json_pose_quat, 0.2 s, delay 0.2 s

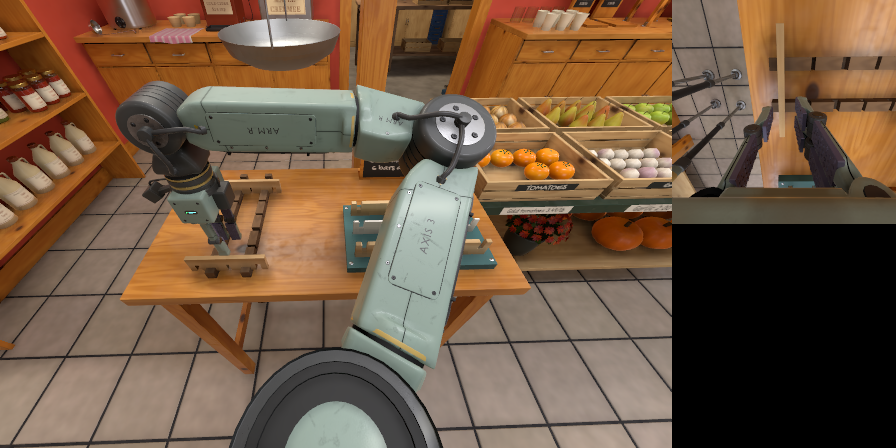R 543 220 105, 0 0 -100, 100 2 0, 28. Base. Head 0 48. Camera 235 0 495, 67 0 -74, 0 -100 0
{"arm": {"position": [0.543, 0.220, 0.105], "rotation": [0.000, 0.701, 0.713, -0.002], "gripper": 0.028}, "base": [0.000, 0.000, 0.000], "head": [0.000, 0.839]}

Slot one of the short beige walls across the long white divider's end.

{"arm": {"position": [0.537, 0.238, 0.088], "rotation": [-0.002, 0.697, 0.718, 0.000]}}
